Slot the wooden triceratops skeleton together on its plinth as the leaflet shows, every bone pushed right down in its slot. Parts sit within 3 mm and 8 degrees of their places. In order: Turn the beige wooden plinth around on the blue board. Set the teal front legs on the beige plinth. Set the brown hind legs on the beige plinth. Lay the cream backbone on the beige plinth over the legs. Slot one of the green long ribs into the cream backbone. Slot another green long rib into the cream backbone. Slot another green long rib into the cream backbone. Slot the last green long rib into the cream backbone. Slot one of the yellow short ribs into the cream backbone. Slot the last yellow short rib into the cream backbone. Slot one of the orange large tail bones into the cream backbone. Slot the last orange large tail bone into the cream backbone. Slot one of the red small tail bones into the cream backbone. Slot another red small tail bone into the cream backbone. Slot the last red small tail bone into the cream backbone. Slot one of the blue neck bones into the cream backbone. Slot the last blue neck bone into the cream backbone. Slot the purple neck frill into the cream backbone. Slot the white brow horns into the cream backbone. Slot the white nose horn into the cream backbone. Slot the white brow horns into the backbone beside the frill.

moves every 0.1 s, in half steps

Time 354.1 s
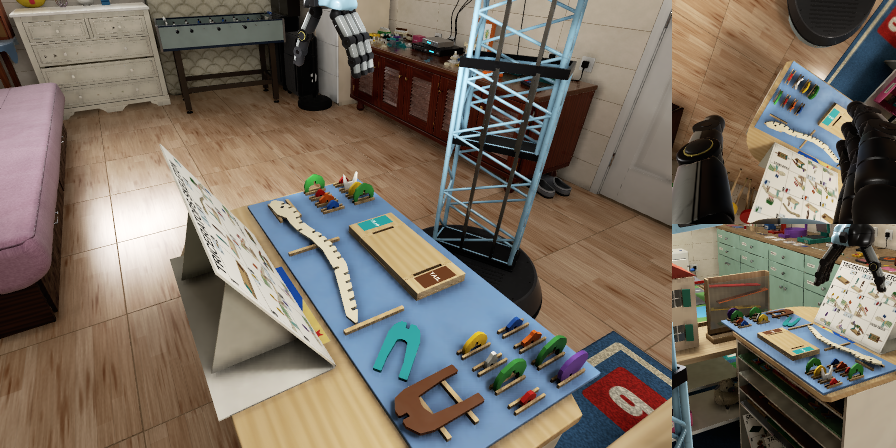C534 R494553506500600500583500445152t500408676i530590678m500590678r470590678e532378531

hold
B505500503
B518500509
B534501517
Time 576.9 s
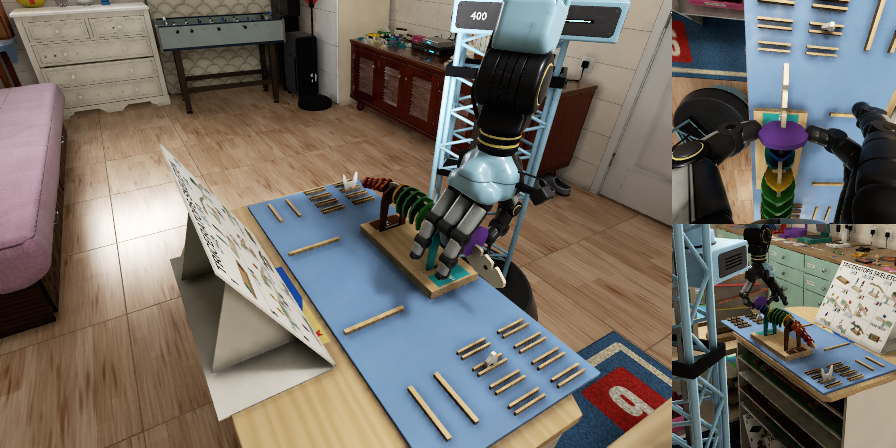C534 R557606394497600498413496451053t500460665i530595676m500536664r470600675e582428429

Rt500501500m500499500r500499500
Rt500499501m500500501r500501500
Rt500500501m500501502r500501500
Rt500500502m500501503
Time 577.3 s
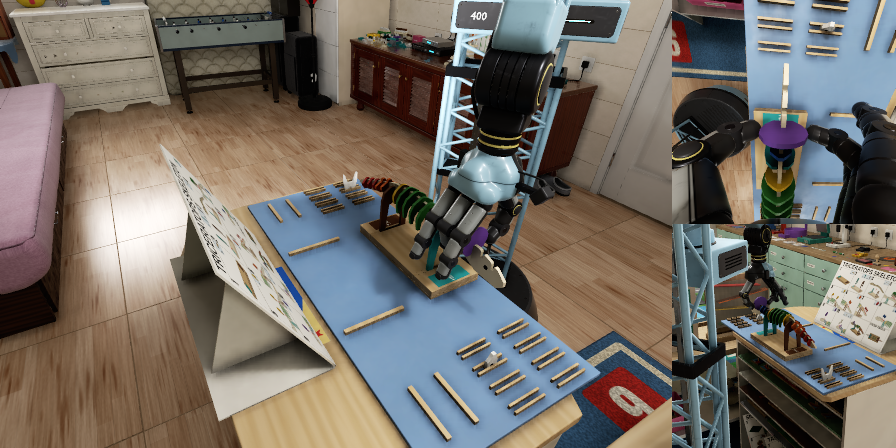C534 R557606394497600498413496451056t500459666i530595676m500538665r470600675e582428429

Rt500500502m500501503
Rt500496507i500502499m500505509r500501499
Ri500515492r500512492
Rt500497503i500517491r500519488
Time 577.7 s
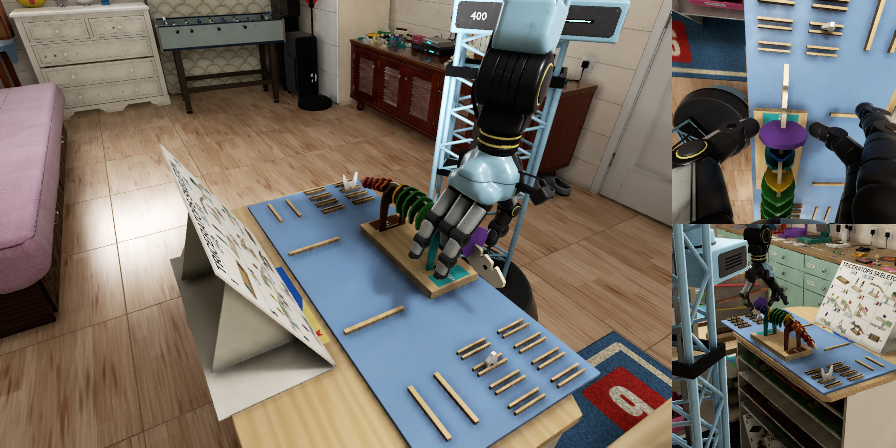C534 R557606394497600498413496451066t500455673i530603672m500544674r470606671e582428429

Ri500516490r500519487
Ri500515489r500513490
Rt500500499i500513490r500507494
R499490502t500505492i500510492m500497495r500505496
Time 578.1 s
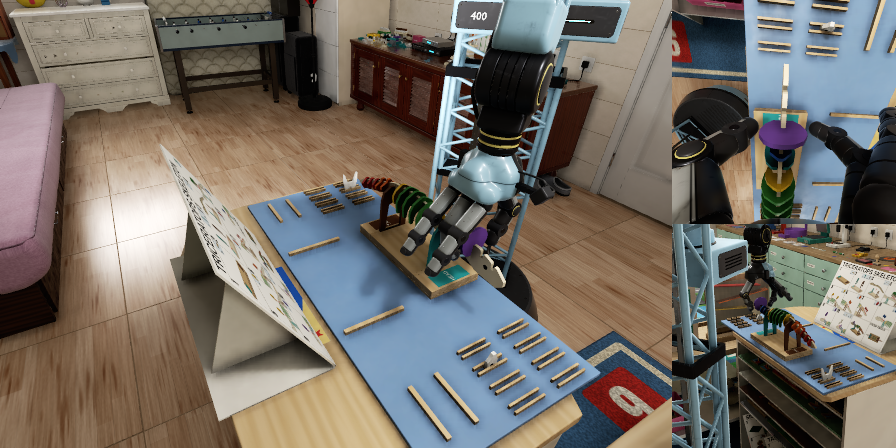C534 R557606394497600498413496451066t500454672i530622659m500544675r470622659e582428429

R499474502m500495493
R494462513t500504492m500496492
R485462531t500502495m500496493
R473472556m500496493
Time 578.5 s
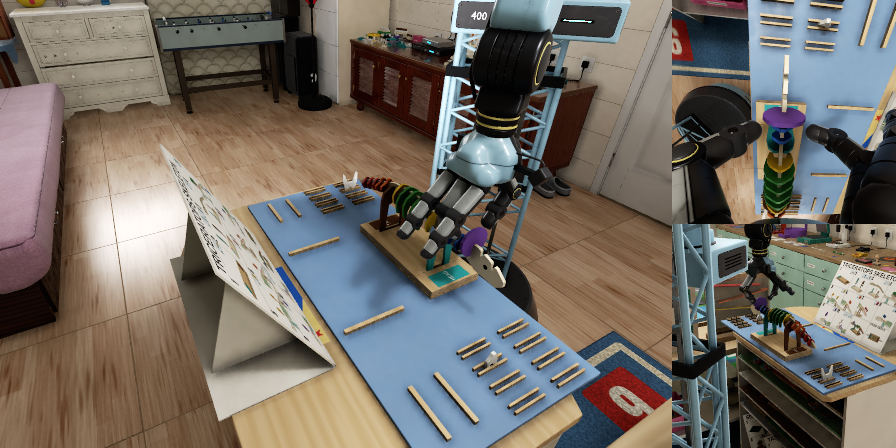C534 R555599398497600498413496451053t500461663i530625657m500537665r470625657e582423433

R460480577501502498500t500501498
R455490592t500501497m500499497
R454496597t500501500m500499499
R456502598501500498500t500501503i500497503m500495498r500498502
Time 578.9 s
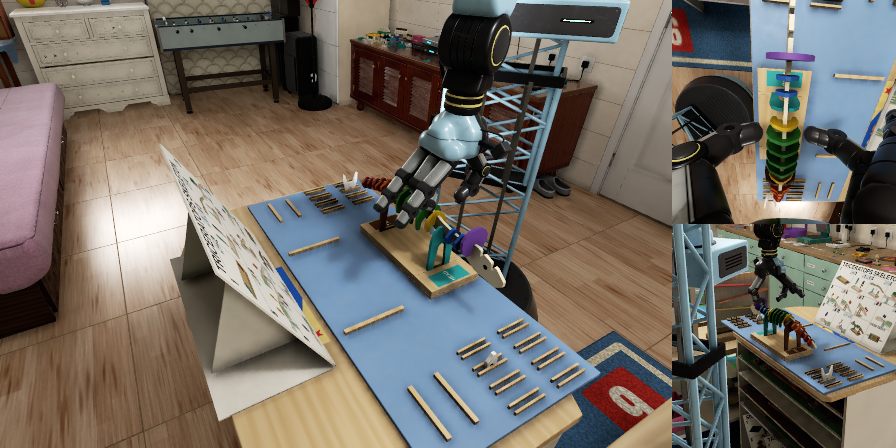C534 R547597416497600498412497452049t500462660i530625657m500534661r470625657e570417441

R455506595t500501499i500500501m500501500r500500499
R452508595t500500499m500501500
R454510597t500500497i500501499
R454512597t500500499r500503497
